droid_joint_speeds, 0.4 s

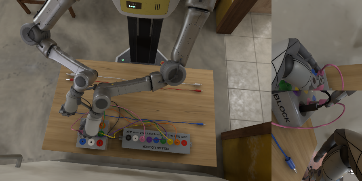R joints 29 53 -62 115 -3 -95 49, 572 -368 86, 2 -68 -74, 100 3 0, 9, tips 16 33 134, 17 68 135, 7 47 80, -11 43 71. L joints 55 -1 -66 70 9 -59 108, 680 -252 119, 10 -56 -82, -98 -18 0, 1, tips 17 -38 134, 18 -63 135, 7 -48 68, -11 -47 60. Torso joints 831. Base. Camera 748 27 1045, -31 -4 -95, -10 99 -1

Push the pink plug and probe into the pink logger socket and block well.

[0.00, 0.00, 0.00, 0.00, 0.00, 0.00, 0.00, 0.91, 0.000, 0.000, 0.000, 0.000, 0.000, 0.000, 0.000, 0.000, 0.000, 0.000, 0.000, 0.000, 0.00, 0.00, 0.00, 0.00, 0.00, 0.00, 0.00, 1.00, 0.000, -0.004, -0.003, 0.001, 0.006, -0.003, 0.000, 0.000, 0.000, 0.000, 0.000, 0.000, 0.000, 0.000, 0.000, 0.000]
